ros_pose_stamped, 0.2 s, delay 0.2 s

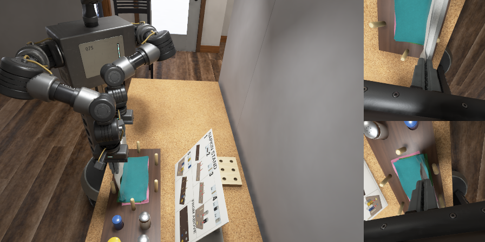R 589 -226 219, 0 0 -100, -61 -79 0, 2. L 430 -104 220, 0 0 -100, -61 -79 0, 2. Base. Camera 1126 -419 934, -54 53 -65, 66 75 6
right_pose: {position: {x: 0.5894, y: -0.2258, z: 0.2194}, orientation: {x: -0.946, y: 0.323, z: 0.002, w: 0.000}}
right_gripper: {position: 0.0025}
left_pose: {position: {x: 0.4297, y: -0.1040, z: 0.2200}, orientation: {x: -0.947, y: 0.323, z: 0.000, w: 0.002}}
left_gripper: {position: 0.0023}
base: {forward: 0.0000, left: 0.0000, turn_left: 0.000}

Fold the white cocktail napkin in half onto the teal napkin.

right_pose: {position: {x: 0.5912, y: -0.2314, z: 0.1820}, orientation: {x: -0.946, y: 0.323, z: 0.001, w: 0.000}}
right_gripper: {position: 0.0012}
left_pose: {position: {x: 0.4305, y: -0.1102, z: 0.1818}, orientation: {x: -0.947, y: 0.323, z: -0.001, w: 0.001}}
left_gripper: {position: 0.0003}
